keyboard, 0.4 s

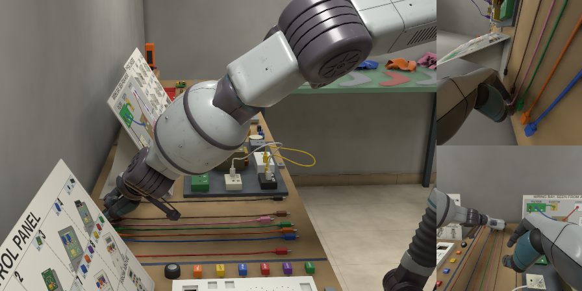R 31 367 1174, -7 85 -53, -99 0 13, 11, tips 22 36 153, 23 81 155, 9 54 93. L -275 563 1066, -72 70 3, -3 2 -100, 0, tips 21 -47 153, 24 -74 156, 9 -55 84. Base. Camera 582, 0 34 94, 100 0 0

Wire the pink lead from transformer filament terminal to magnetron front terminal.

R> d1 f3 s1 L> r23 q3 l4 middle 0 0 -4
